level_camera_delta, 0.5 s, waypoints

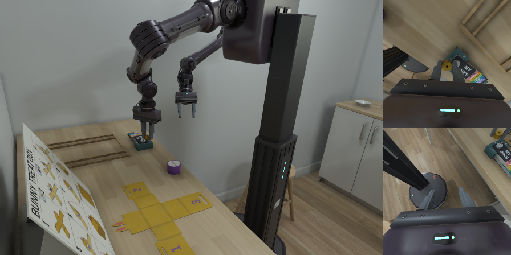R 1 474 1329, 8 75 -66, -99 -1 -13, 59. L -163 496 1101, 0 100 0, -91 0 42, 25. Base. Camera 1379, 2 38 93, 100 -5 0

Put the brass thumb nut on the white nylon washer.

R500500500500500500500 L480499516500482500488 B500500500
